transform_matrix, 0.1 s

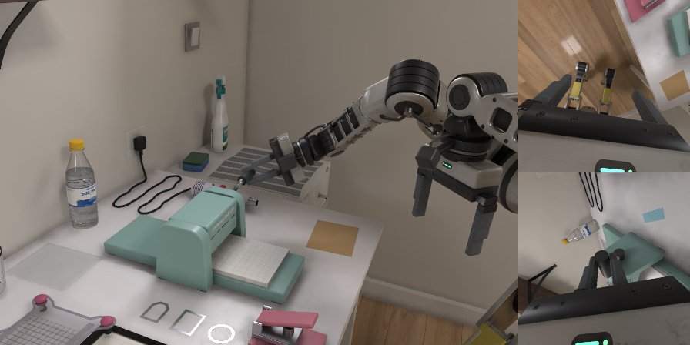R 481 -494 149, 86 -28 -42, -33 32 -89, 22. L 340 -22 249, 0 0 -100, 0 -100 0, 110. Camera 871 467 616, -36 -84 -41, -93 38 5
right matrix: -0.381 -0.334 0.862 0.481 -0.907 0.316 -0.278 -0.494 -0.180 -0.888 -0.423 0.149; gripper: 0.022
left matrix: 1.000 0.000 0.001 0.340 0.000 -1.000 -0.001 -0.022 0.001 0.001 -1.000 0.249; gripper: 0.110

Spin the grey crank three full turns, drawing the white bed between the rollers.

right matrix: -0.380 -0.327 0.865 0.519 -0.908 0.309 -0.282 -0.530 -0.175 -0.893 -0.414 0.148; gripper: 0.017
left matrix: 1.000 0.001 0.000 0.341 0.001 -1.000 -0.001 -0.023 0.000 0.001 -1.000 0.248
